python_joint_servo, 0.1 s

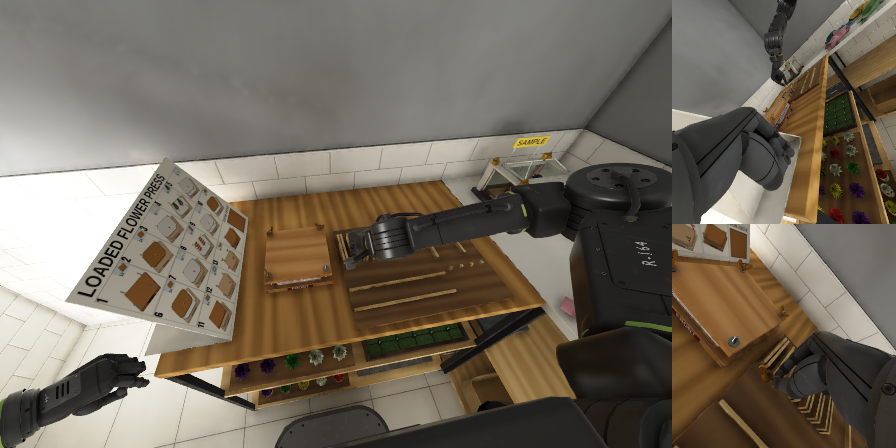R joints 96 48 -116 128 40 -62 85, 462 -125 917, 0 0 -100, 98 20 0, 0, tips 13 33 104, 14 43 105, 5 38 52, -9 35 47, -18 35 43. L joints 85 118 -121 127 145 -40 -100, 266 319 907, 20 -34 -92, -46 80 -39, 0, tips 17 -37 68, 15 -40 104, 5 -37 63, -9 -34 56, -19 -33 51. Torso joints 726. Base. Head -10 46. Camera 132 -13 1397, 69 -12 -72, -17 -99 0
right.servo_j([1.671, 0.838, -2.021, 2.227, 0.701, -1.086, 1.489])
right.gripper.move(0.000)
right.move_thumb(0.013, 0.033, 0.104)
right.move_index(0.014, 0.043, 0.105)
right.move_middle(0.005, 0.038, 0.052)
right.move_ring(-0.009, 0.035, 0.047)
right.move_little(-0.018, 0.035, 0.043)
left.servo_j([1.490, 2.062, -2.105, 2.213, 2.539, -0.705, -1.751])
left.gripper.move(0.000)
left.move_thumb(0.017, -0.037, 0.068)
left.move_index(0.015, -0.040, 0.104)
left.move_middle(0.005, -0.037, 0.063)
left.move_ring(-0.009, -0.034, 0.056)
left.move_little(-0.019, -0.033, 0.051)
torso.move(0.726)
base.move(0.000, 0.000, 0.000)
head.move(-0.171, 0.798)

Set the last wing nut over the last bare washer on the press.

right.servo_j([1.652, 0.678, -1.975, 2.148, 0.740, -1.112, 1.510])
right.move_thumb(0.015, 0.044, 0.100)
right.move_index(0.016, 0.032, 0.101)
right.move_little(-0.018, 0.035, 0.042)
left.servo_j([1.486, 2.067, -2.094, 2.219, 2.538, -0.710, -1.743])
left.gripper.move(0.001)
left.move_index(0.015, -0.040, 0.105)
torso.move(0.723)
